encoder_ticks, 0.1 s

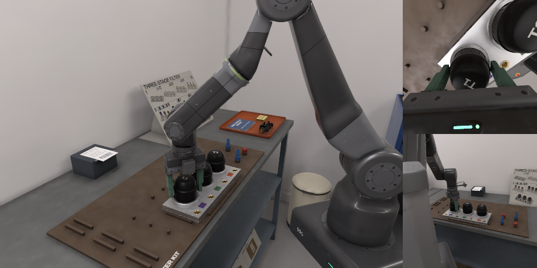R joints 26 40 95 0 45 -120, 444 -263 68, 0 0 -100, -100 -6 0, 78. Torso joints 493. Base. Camera 615 435 543, -28 -88 -38, -95 30 0
2348,2509,3127,2051,2555,679,78,493,0,0,2048

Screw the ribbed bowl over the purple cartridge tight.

2347,2508,3127,2046,2555,684,58,493,0,0,2048
